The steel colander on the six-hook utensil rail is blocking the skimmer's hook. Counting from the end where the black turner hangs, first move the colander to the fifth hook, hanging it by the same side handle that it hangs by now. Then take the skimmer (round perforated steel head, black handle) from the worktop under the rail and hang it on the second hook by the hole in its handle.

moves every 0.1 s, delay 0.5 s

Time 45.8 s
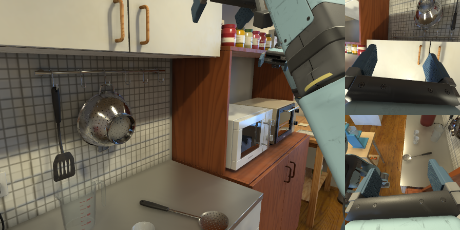C513 R605504501446542427417485553094e687564551 L524480384473556578404492473094e554537295

hold
L500500501
L500500504501501499500
L500500509503502498500
L500500515505503497500
L500499521507504496500
L501499526509505495500
L501500530511505493500
L502500533513506491500
L502500536515506489500
L502500538516505487500
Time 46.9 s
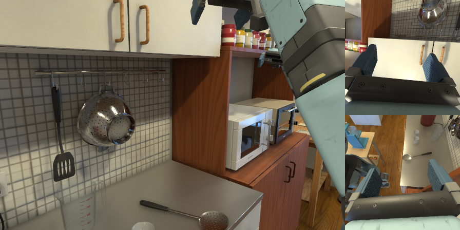C513 R605504501446542427417485553094e687564551 L524480388477553581403496476094e553536295

L501500539517505485500
L499502538517504483500e493497506
L497504537517502481500e494496504
L494506534518500479500e495497503
L491510532517498477500e494498505
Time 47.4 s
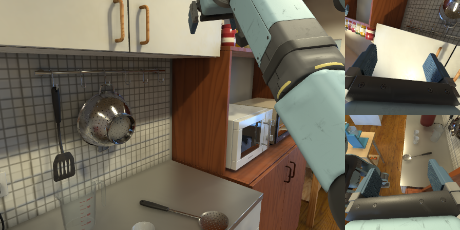C513 R605504501446543427417485553094e687564551 L524480406493536593402515487094e551535297

L487514529516495476500e494498505
L483518525515493476500e495496503
L480524521514491476500e496496502
L477529517513489476500e495494503
L476534512511488477500e496495501
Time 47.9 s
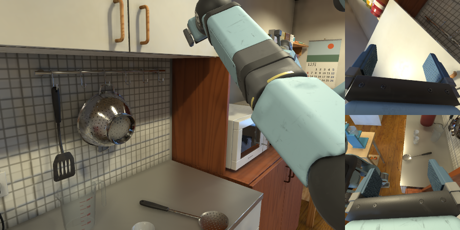C513 R605504501446542427417485553094e687564551 L523481426505505600413548502094e547532299

L475538506508486478500e496493502
L476541501507485479500e496491501
L477544497505484481500e496491501
L480543493504484484500e497494501
L482542490503485485500e497494501
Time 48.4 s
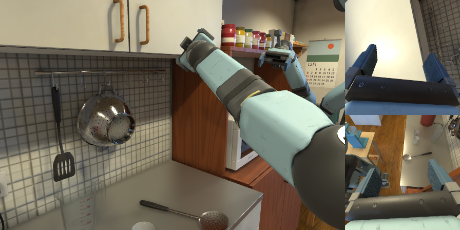C513 R605504501446542427417485553094e687564551 L513492440487478597442581511094e543530302

L485540488502486487500e498496501
L488536487501486490500e498496500
L490531487500488492500e498496501
L493525488500490493500e499498500
L495520490500492495500e499498500
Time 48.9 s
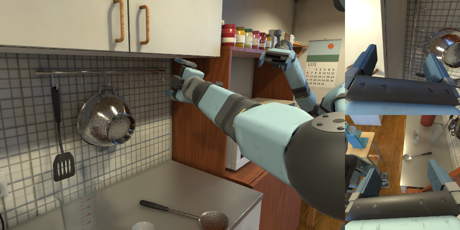C513 R605504501446542427417485553094e687564551 L501515440452477585472596510094e542527302

L497513493500495497500
L498506496500497498500
L500503499
hold
hold
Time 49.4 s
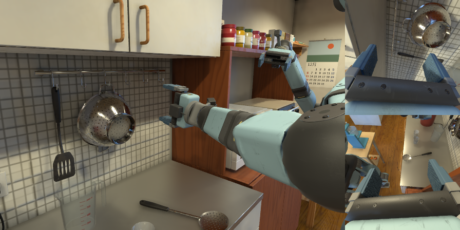C513 R605504501446542427417485553094e687564551 L494534433430486570489599508094e541525302

L498499501500500500460
L491494508500500500460
L482488517500500500460
L474483524499501500468
L468480529
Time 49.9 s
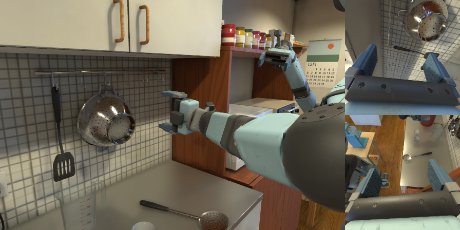C513 R605504501446542427417485553094e687564551 L493538431426489566492599508094e541525303

L465478532e483514534
L464478533e481509537
L464481533e482507539
L463485533e484508540
L463490533e485506541
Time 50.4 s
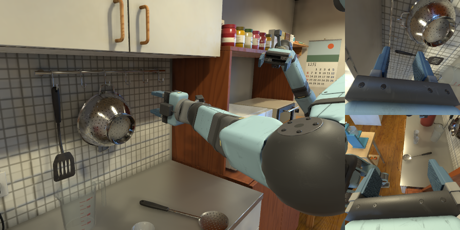C513 R605504501446543427417485553094e687564551 L484532439426489567492599507048e538530309

L465494532e487504540
L472497525e490501532
L481499517
L491499508
L498499502
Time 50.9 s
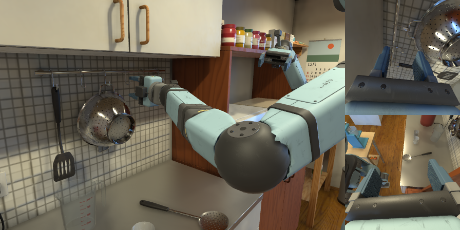C513 R605504501446543427417485553094e687564551 L463522457426489567492599507048e528536329

hold
hold
L499501500
hold
L495501505
